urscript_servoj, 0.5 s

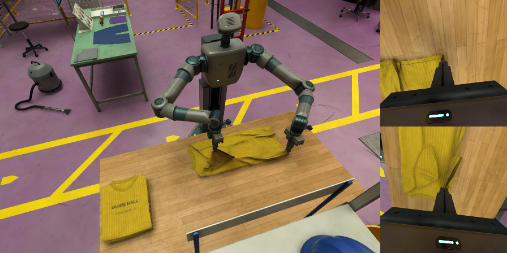R joints 84 47 -80 104 -97 93 -34, 626 -271 197, 9 0 -100, 100 0 9, 3. L joints 70 34 -73 83 -111 89 136, 706 235 75, 8 1 -100, 100 0 8, 3. Torso joints 735. Base. Camera 1290 -580 1248, -64 15 -75, 28 96 -4
servoj([1.4630, 0.8219, -1.3956, 1.8112, -1.6943, 1.6272, -0.6019]) # right
rq_move(250) # right
servoj([1.2163, 0.5956, -1.2805, 1.4483, -1.9394, 1.5592, 2.3766]) # left
rq_move(249) # left
set_torso([0.735])
set_base([0.000, 0.000, 0.0000])

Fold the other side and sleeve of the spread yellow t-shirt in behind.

servoj([1.4191, 0.8967, -1.4003, 2.0179, -1.7910, 1.5763, -0.4719]) # right
rq_move(246) # right
servoj([1.1711, 0.6751, -1.2815, 1.6344, -2.0380, 1.4961, 2.4833]) # left
rq_move(245) # left
set_base([0.000, 0.000, -0.0001])
